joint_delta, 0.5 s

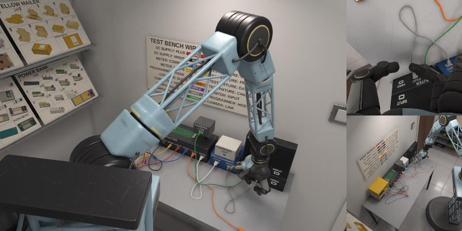R joints 49 52 0 109 24 13 -112, 500 -471 96, 15 -4 -99, 76 65 9, 22, tips 0 -24 158, 30 125 157, 0 21 160, -30 124 158. Torso joints 677. Base. Camera -403 -237 975, 85 12 -52, 15 -99 2

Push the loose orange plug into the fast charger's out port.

R509466463619644450703499t500500500i500500500m500500500r500501499 B500500500
